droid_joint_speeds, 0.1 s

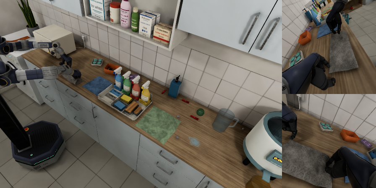R joints 21 93 -122 82 61 -27 77, 571 -16 49, -5 23 -97, 97 26 1, 0, tips 13 39 124, 16 54 125, 7 45 63, -10 43 56, -22 42 51. L joints 51 67 -85 75 88 -62 -27, 544 201 45, -15 -4 -99, -67 74 7, 23, tips 15 -21 124, 15 -73 125, 7 -43 74, -10 -40 66, -21 -39 60. Torso joints 636. Base. Camera 334 -1471 1197, 41 58 -70, 85 -52 7

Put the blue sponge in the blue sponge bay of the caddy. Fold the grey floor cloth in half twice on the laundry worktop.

[0.00, -0.02, 0.00, -0.01, -0.03, 0.00, 0.02, 1.00, 0.000, 0.000, 0.000, 0.000, 0.000, 0.000, 0.000, 0.000, 0.000, 0.000, 0.000, 0.000, 0.000, 0.000, 0.000, 0.14, -0.11, -0.21, 0.48, -0.75, 0.44, 1.40, 0.77, 0.000, 0.000, 0.000, 0.000, 0.000, 0.000, 0.000, 0.000, 0.000, 0.000, 0.000, 0.000, 0.000, 0.000, 0.000, 0.009, 0.000, 0.000, 0.00]
